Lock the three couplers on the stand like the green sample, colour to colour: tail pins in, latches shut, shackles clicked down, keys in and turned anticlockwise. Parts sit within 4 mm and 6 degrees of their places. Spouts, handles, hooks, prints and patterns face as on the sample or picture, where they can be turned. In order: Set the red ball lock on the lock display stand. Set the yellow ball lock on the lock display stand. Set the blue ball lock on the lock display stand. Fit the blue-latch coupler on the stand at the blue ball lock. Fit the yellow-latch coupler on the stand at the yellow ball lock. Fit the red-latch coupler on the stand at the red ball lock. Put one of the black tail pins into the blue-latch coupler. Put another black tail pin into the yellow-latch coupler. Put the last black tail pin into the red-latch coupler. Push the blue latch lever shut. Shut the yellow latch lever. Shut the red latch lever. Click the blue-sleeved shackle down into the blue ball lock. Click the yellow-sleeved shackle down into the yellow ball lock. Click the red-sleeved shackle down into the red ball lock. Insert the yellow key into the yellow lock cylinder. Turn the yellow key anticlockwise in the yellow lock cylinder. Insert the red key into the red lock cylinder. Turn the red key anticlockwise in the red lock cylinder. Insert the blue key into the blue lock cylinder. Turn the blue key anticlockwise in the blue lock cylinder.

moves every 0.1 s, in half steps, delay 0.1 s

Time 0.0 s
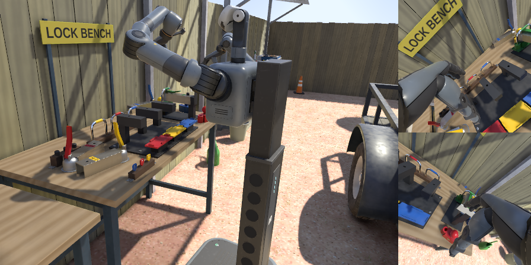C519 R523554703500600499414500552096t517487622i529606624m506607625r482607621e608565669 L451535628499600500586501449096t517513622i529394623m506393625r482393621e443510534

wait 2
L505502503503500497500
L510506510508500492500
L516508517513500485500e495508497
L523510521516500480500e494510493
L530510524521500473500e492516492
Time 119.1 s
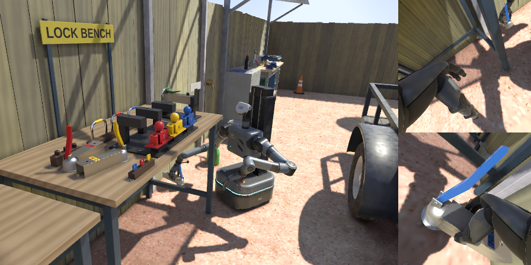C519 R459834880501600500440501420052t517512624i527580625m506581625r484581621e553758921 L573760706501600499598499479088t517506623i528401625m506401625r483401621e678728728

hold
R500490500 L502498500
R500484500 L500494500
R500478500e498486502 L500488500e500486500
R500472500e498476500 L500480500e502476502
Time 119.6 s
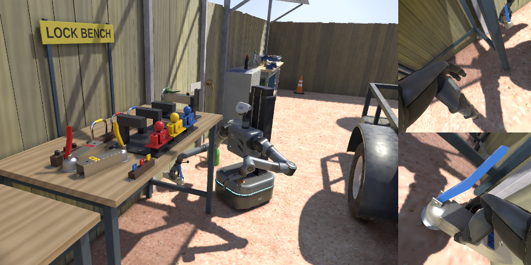C519 R459833880500600500440500420052t517512624i527580625m506581625r484581621e553757921 L573759706501600499598499479088t517506623i528401625m506401625r483401621e678727728

R500468500e498470500 L502474500e502472502
R500462498e498468500 L502470500e502470502
R498454498e498462500 L502462500e500462500
R498448500e500456502 L500456500e500458500
R500444500e501454504 L500452500e500456500
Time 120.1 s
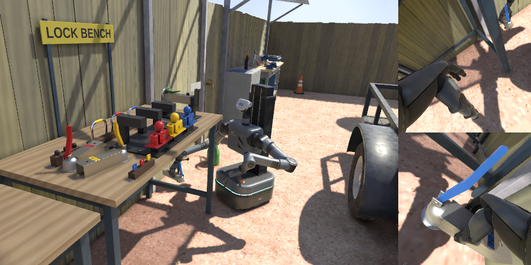C519 R459823880500600500440500420052t517512624i527580625m506581625r484581621e553748921 L573749706501600499598499479088t517506623i528401625m506401625r483401621e678718728

R500438500e502452508 L500448500e500456498
R500444500e501456506 L502452500e500458500
R500454502e500458502 L502460500e500460502
R502454500e500458500 L502460500e500460502
R500448500e500456502 L500458500e500456500
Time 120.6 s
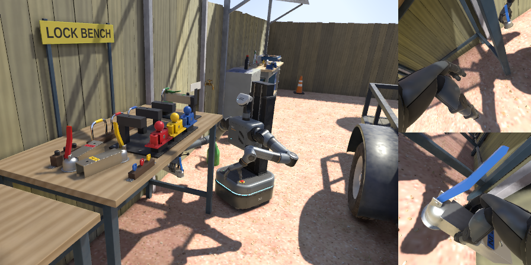C519 R459811880501600500440501420052t517512624i527580625m506581625r484581621e553736922 L573737706501600499598499479088t517506623i528401625m506401625r483401621e678706728

R500450500e498456502 L500460500e500458500
R500450500e498456502 L502458500e500458500
R500448500e500456502 L502456500e500458502
R500446500e500456502 L502456500e500456500
R500450500e498456502 L500458500e500458500
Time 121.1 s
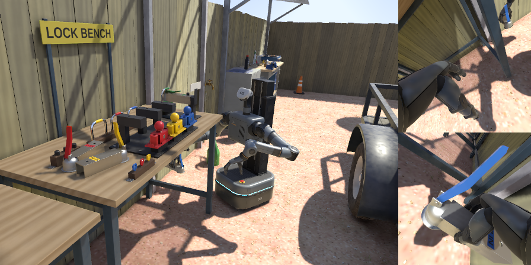C519 R459799880500600500440500420052t517512624i527580625m506581625r484581621e553724922 L573725706501600499598499479088t517506623i528401625m506401625r483401621e677694728

R500454500e498458500 L502460500e500460502
R500452500e498456502 L502458500e500458502
R500450500e500456502 L502458500e502456500
R500452500e500458502 L500460500e500458500
R500452500e500458500 L500462500e500460500
